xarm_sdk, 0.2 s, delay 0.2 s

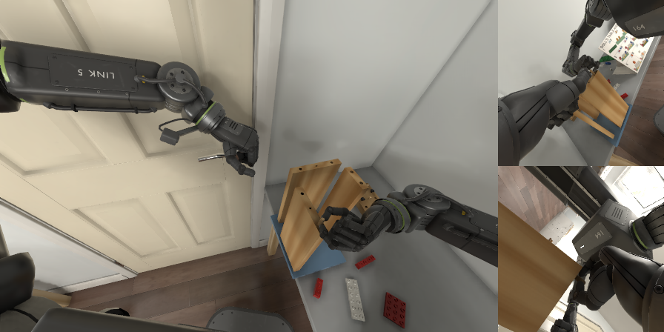R 307 -107 1070, 26 97 -2, -97 26 4, 3, tips 12 28 90, 15 49 92, 5 38 53, -9 36 47, -19 35 43. L 395 45 1106, -3 -20 -98, 16 97 -20, 0, tips 61 -72 58, 17 -35 53, 4 -34 53, -8 -31 49, -18 -31 46. Base. Camera 132 9 1399, 68 8 -73, 12 -99 0
right.set_servo_cartesian([306.7, -106.6, 1070.3, 120.1, 87.3, -164.8])
right.set_gripper_position(30)
right.move_thumb(11.6, 27.8, 90.3)
right.move_index(15.3, 48.8, 91.9)
right.move_middle(5.3, 37.7, 53.2)
right.move_ring(-8.7, 36.1, 47.3)
right.move_little(-18.5, 34.8, 42.9)
left.set_servo_cartesian([394.9, 44.7, 1106.4, -168.4, 0.0, 170.3])
left.set_gripper_position(0)
left.move_thumb(61.5, -72.0, 57.6)
left.move_index(17.5, -35.2, 53.0)
left.move_middle(4.2, -33.7, 53.5)
left.move_ring(-8.1, -31.4, 49.4)
left.move_little(-17.8, -31.4, 45.9)
base.move(0.0, 0.0, 0.0)

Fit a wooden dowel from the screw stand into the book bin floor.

right.set_servo_cartesian([307.2, -143.9, 1089.9, 110.5, 85.8, -176.1])
right.set_gripper_position(106)
right.move_thumb(14.5, 23.1, 90.3)
right.move_index(14.2, 55.2, 91.7)
right.move_middle(5.3, 36.6, 61.5)
right.move_ring(-8.7, 33.7, 53.5)
right.move_little(-18.1, 33.3, 47.5)
left.move_thumb(61.7, -71.6, 58.4)
left.move_middle(4.3, -34.2, 53.4)
left.move_ring(-8.1, -31.4, 49.3)
left.move_little(-17.8, -31.3, 45.9)
base.move(0.1, 0.1, 0.0)
